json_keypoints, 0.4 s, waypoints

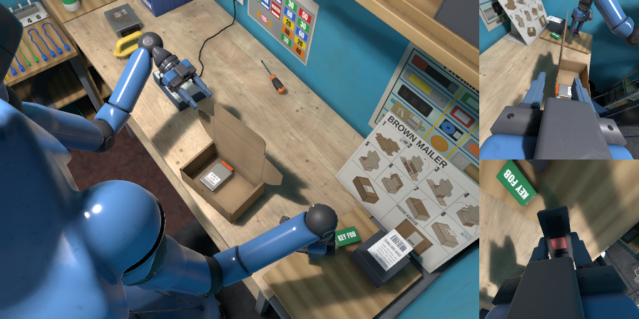R 447 -413 118, 8 -5 -100, -85 -52 -4, 44. L 538 110 274, -1 -91 -42, -100 1 -1, 50. Base. Camera 55 -467 1188, 38 33 -87, 66 -75 0
{"right": {"points": [437.1, -406.8, 237.6, 474.5, -396.4, 119.6, 419.9, -429.7, 116.7]}, "left": {"points": [539.3, 219.1, 323.8, 503.0, 110.6, 273.3, 573.4, 109.6, 273.9]}, "base": [0.0, 0.0, 0.000]}

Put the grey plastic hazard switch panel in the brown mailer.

{"right": {"points": [430.3, -310.0, 235.3, 455.6, -293.9, 116.9, 432.3, -334.0, 115.5]}, "left": {"points": [539.2, 218.8, 324.0, 503.0, 110.3, 273.4, 573.5, 109.4, 273.8]}, "base": [0.1, -0.1, 0.000]}
